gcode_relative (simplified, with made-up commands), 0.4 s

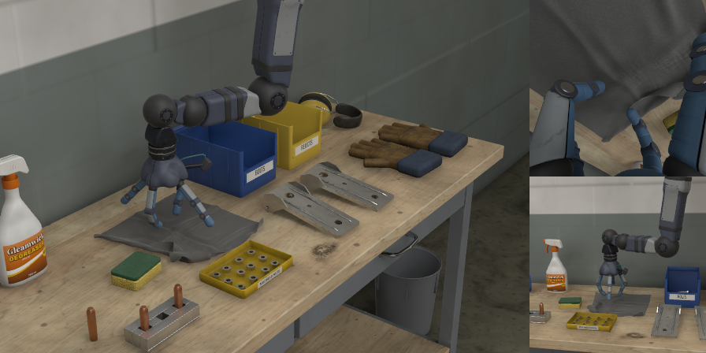R 115 281 947, 0 0 -100, -11 99 0, 51, tips 0 -36 146, 113 0 130, 0 31 146, -115 0 129. Base. Camera -1066 1537 1848, 53 -73 -43, -81 -58 -1

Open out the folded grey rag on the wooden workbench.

G91 G1 X3.7 Y-0.4 Z-6.2 A0.0 B-0.2 C8.7 S48.8
M100 (thumb) 0.0 1.6 -0.3
M100 (index) -0.8 0.0 0.9
M100 (middle) -0.1 -1.4 -0.4
M100 (ring) -1.0 0.0 -0.7
